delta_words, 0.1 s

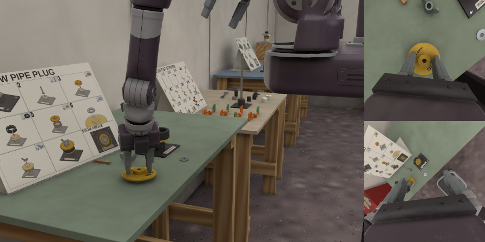R 111 -2 1187, -41 90 14, 82 30 49, 94. L -117 365 952, -9 94 34, 96 -1 27, 44. Base. Camera 395, 0 25 97, 100 1 0

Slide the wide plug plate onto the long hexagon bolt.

R right 0 L down 1 close 40 B500500500
